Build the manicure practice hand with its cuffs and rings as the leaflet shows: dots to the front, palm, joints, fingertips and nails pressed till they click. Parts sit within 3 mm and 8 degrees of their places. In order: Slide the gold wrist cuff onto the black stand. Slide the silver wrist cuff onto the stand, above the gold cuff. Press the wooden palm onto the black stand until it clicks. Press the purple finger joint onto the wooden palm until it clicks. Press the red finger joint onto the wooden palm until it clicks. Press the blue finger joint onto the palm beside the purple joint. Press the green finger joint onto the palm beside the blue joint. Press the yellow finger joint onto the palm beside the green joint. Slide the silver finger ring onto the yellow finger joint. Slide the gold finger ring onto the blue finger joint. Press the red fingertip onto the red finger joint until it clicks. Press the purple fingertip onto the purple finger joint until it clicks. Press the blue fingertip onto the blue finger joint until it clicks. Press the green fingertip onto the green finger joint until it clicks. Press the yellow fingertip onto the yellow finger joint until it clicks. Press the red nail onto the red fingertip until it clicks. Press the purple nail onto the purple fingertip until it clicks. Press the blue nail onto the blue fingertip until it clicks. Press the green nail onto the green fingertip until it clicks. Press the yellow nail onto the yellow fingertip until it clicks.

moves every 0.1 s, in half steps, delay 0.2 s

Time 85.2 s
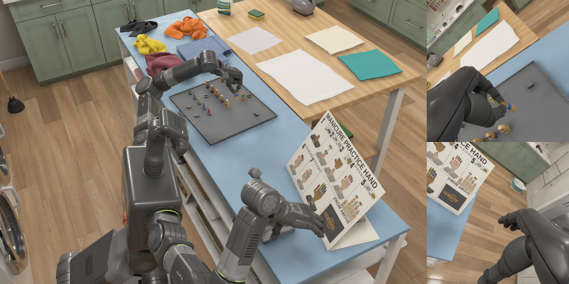C543 R541745419500600500597500524096t515488623i521606624m504606625r487607622l472604602e486755373 L509787637506600504413507450000t515463623i516446625m507455563r490457556l478458551e415776631

L516476389e545464496
L516478389498502501500
L516478389
L514478388
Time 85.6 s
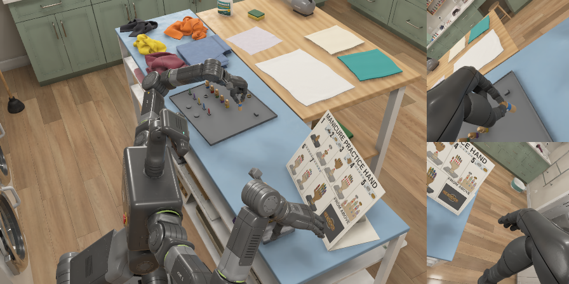C543 R541745419500600500597500524096t515488623i521606624m504606625r487607622l472604602e486756374 L514782610506600504413507451000t515463623i516446625m507455563r490457556l478458551e426768631

L516478387e564446478
L514478388498502501500
L514478391
L516478389499502498500
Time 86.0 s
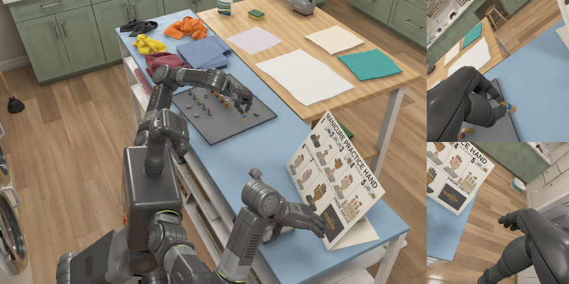C543 R542745419500600500597500524096t515488623i521606624m504606625r487607622l472604602e486756374 L517778587505600503413506452000t515463623i516446625m507455563r490457556l478458551e440757626

L516478389e571444448
L514476391498502501500e568442440
L514476388t502493498i501507498m500500499e569444432
L514478388500502500500t502492497i501508497
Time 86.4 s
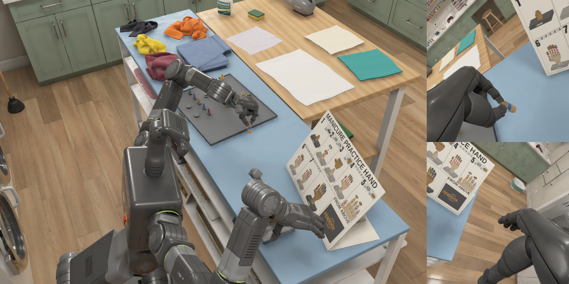C543 R542745419500600500597500524096t515488623i521606624m504606625r487607622l472604602e486756374 L521773563505600503412506453000t515463623i516446625m507455563r490457556l478458551e455745615

L514480391t502493498i501507498
L514478391t501494498i501506498
L514478391497502500500t501493498i501507497e550460411
L513478392t501494499i501506498e542464407
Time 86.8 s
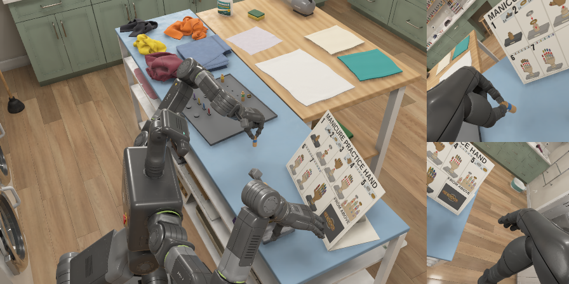C543 R541745418500600500597500524096t515488623i521606624m504606625r487607622l472604602e486756374 L524770542505600503412506453000t515463623i516446625m507455562r490457556l478458551e466737603

L514478391t501493498i501507498e540468401
L515478392500502500500t501496499i501503499m500501501e536476399
L514478391t501497499i501502499m500501502r500500501l501500501e529478394
L513482392i501503499m500501502r500500502l501501502
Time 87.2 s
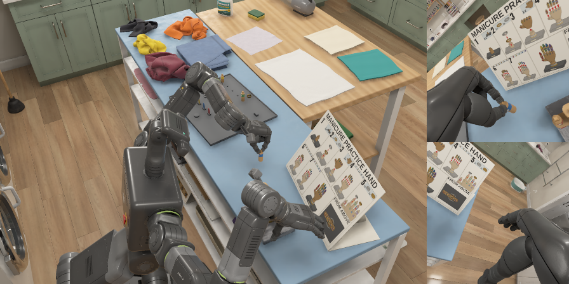C543 R541745418500600500597500524096t515488623i521606624m504606625r487607622l472604602e486756374 L529765515505600503411505454000t515463624i516446625m507455563r490457556l478458551e478728577

L514486391499502498500i500503499m500500502
L513494396t500496499i500504499e501484396
L510510421t500495499i500506498e492486418
L504520449t501494498i501507497m500500499r499500499l500500499
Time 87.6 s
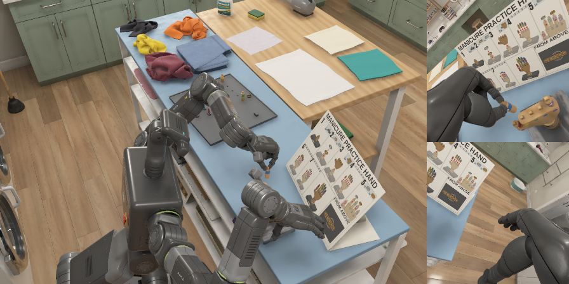C543 R541745418500600500597500524096t515488623i521606624m504606625r487607622l472604602e486756374 L532762495504600503411505455000t516463624i517446625m507456565r490458558l479459553e481727560

L501518479t501492498i501508497m500500498l500499499
Lt501496499i501503499
Lt501497499i500502499m500500501
Lr500500501l500501501
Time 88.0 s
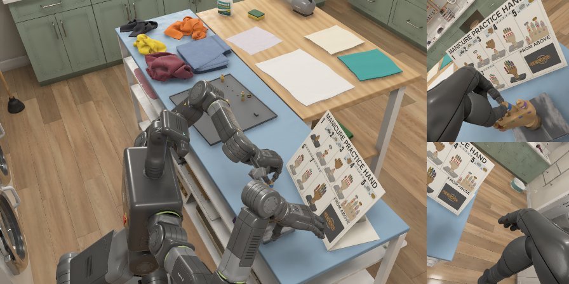C543 R542745418500600500597500524096t515488623i521606624m504606625r487607622l472604602e486756374 L533766485505600503411505455000t515463624i516446625m507455564r490458557l478458552e481725548

Lm500500502
L497498500i500504499r500501502l501501502
hold
L496502501498498501500
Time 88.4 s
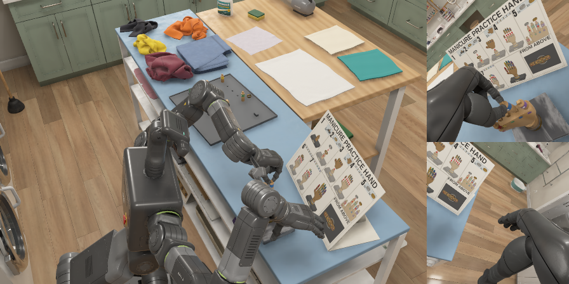C543 R541745418500600500597500524096t515488623i521606624m504606625r487607622l472604602e486756374 L533766485505600502411505455000t516463624i516445625m507455566r490458559l478459553e481725548

L496504501
L497506502
L498506501
L497508502
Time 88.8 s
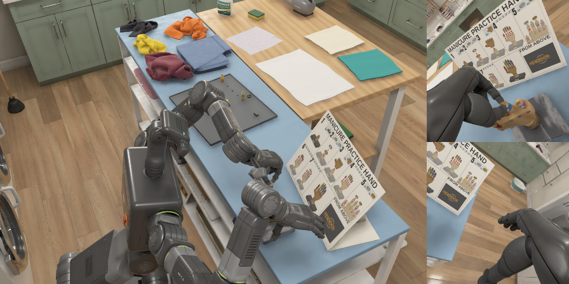C543 R541745418500600500597500524096t515488623i521606624m504606625r487607622l472604602e486756374 L533767485504600502411504454000t516463624i516446625m507455566r490459560l479460554e482726548

L497510502
L497510502
L498512501t500495499i501504499m500501501
L498514501t500494498i501505498r500500499l500500499
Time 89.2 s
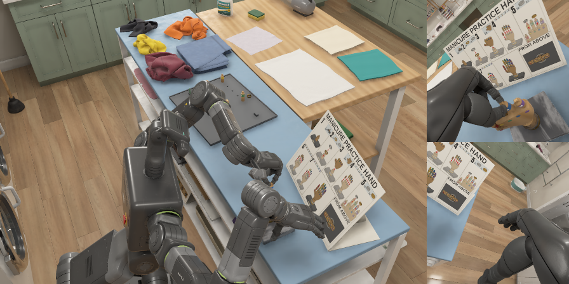C543 R541745418500600500597500524096t515488623i521606624m504606625r487607622l472604602e486756374 L533769485504600502411505454000t516463624i516446625m507455566r490459560l479460554e482726548

L498516501t500493498i501506498m500500499r500499498l500499499
L498518501t501492498i501507498m500499498l500499498
Lt501491497i501508497m500500497r500499498
Li502510496m500499498r500499498
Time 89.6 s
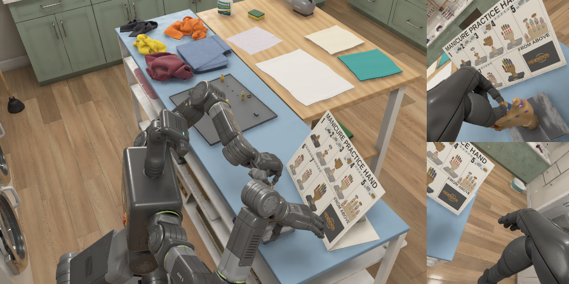C543 R541745418500600500597500524096t515488623i521606624m504606625r487607622l472604602e486756374 L533770485505600501411505454000t515463624i516446625m507456566r490458558l478459553e483727548

L496510501l500500499
Lt502491497m500500499
Lt501490497
L497508500
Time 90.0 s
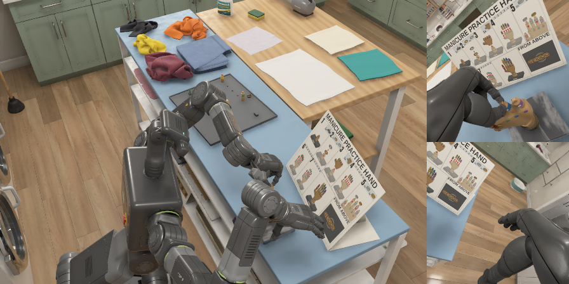C543 R541745418500600500597500524096t515488623i521606624m504606625r487607622l472604602e486756374 L533770485505600501411505454000t515463623i517446625m507455563r490457556l478459551e483727549

L497504500
L497500500t501495499i501505499
L497498500500500500500t501500500i500501500
Lt500501500i500499500
Lt500502500i500498500
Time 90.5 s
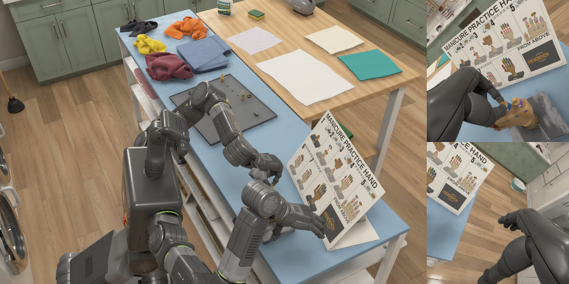C543 R542745418500600500597500524096t515488623i521606624m504606625r487607622l472604602e486756374 L533770485504600501411505454000t515463624i517446625m507455563r490457556l478459551e483727548

Lt500502500i500498500
L498498501t500503500i499497500
L498486504t500503500
L496464505i500497500
L495454526t501502500i500496500m500501503r500501502l501501502
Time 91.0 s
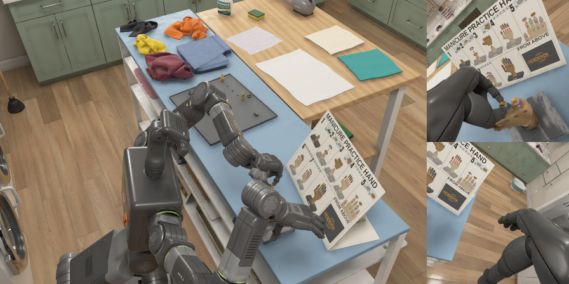C543 R541745418500600500597500524096t515488623i521606624m504606625r487607622l472604602e486756374 L533770485504600502411505454003t515467624i516442625m507455563r490457556l478459551e483727548

L492464565t500502500i499496500m500501507r500500504l501502505e483484551
L491482596i499497500m499500505r500501504l500501504e484490583
L490500609m499500503e485500595
L490510611500498500500m500500502r500503504l500500502e485508598
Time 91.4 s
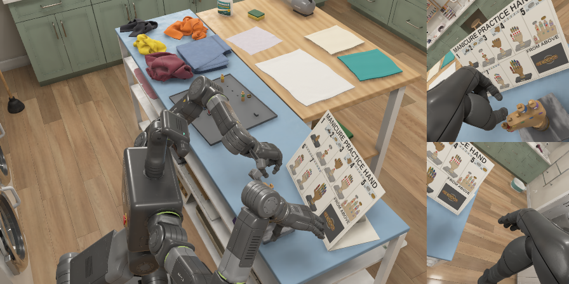C543 R541745418500600500597500524096t515488623i521606624m504606625r487607622l472604602e486756374 L532763496505600502411505454007t515469624i516438625m507456569r490458560l478460555e479724559

L489516610m500500502r500501505e481514596
L489518607m500500502r500501504l501500502e475518592
L489518607m500500502l501500502
L490518609m500500502r500500501
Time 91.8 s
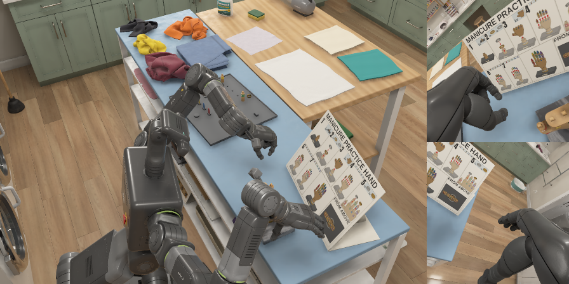C543 R541745418500600500597500524096t515488623i521606624m504606625r487607622l472604602e486756374 L531766519505600501412505453007t515469624i516437625m506456571r490460565l478460557e475727580

L490518609m500500502l500500501
L489520610503498500500m500500502l500500501e455532583
L487518608e450532576
L487516608e448538573
